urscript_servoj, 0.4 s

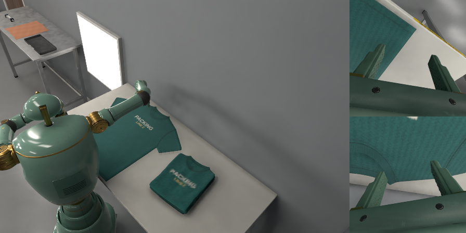R joints 13 99 -30 76 118 -68 53, 371 -699 85, 11 -14 -98, 78 63 0, 73. L joints 85 -4 -83 92 108 -113 72, 409 -115 112, 8 -9 -99, 85 52 2, 73. Torso joints 283. Base. Camera -1080 80 1496, 59 -44 -68, -56 -83 5
servoj([0.2267, 1.7228, -0.5217, 1.3303, 2.0585, -1.1883, 0.9284]) # right
rq_move(86) # right
servoj([1.4848, -0.0643, -1.4561, 1.6018, 1.8768, -1.9761, 1.2545]) # left
rq_move(86) # left
set_torso([0.283])
set_base([0.000, 0.000, 0.0000])

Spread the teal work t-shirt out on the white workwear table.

servoj([0.4426, 1.3576, -0.2918, 1.0703, 1.7051, -1.5104, 1.0552]) # right
rq_move(130) # right
servoj([1.3900, -0.1362, -1.5421, 1.6359, 1.8482, -2.0010, 1.1599]) # left
rq_move(130) # left
set_base([0.000, 0.000, -0.0003])
